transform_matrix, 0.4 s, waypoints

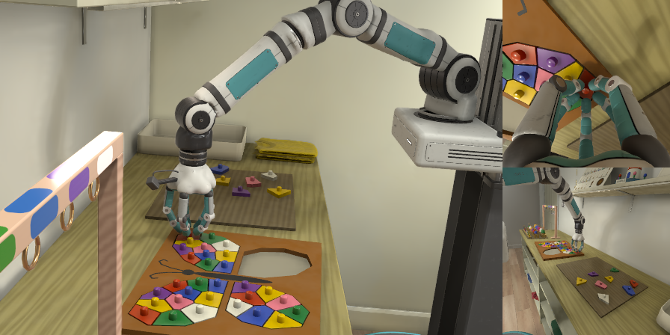R 658 296 803, 1 -1 -100, -20 -98 1, 22, tips 0 -19 146, 19 -6 147, 11 16 147, -11 15 147, -19 -6 146. Base. Camera 493 1521 1313, 3 -96 -28, -100 -5 7
matrix: 0.980 -0.200 0.006 0.658 -0.199 -0.980 -0.015 0.296 0.009 0.013 -1.000 0.803; gripper: 0.022; thumb: 0.000 -0.019 0.146; index: 0.019 -0.006 0.147; middle: 0.011 0.016 0.147; ring: -0.011 0.015 0.147; little: -0.019 -0.006 0.146
base: 0.000 0.000 0.000

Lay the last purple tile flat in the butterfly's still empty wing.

matrix: 0.973 -0.232 0.001 0.643 -0.232 -0.973 -0.009 0.238 0.003 0.009 -1.000 0.832; thumb: 0.000 -0.020 0.146; middle: 0.011 0.015 0.147; ring: -0.012 0.016 0.146; little: -0.018 -0.006 0.146
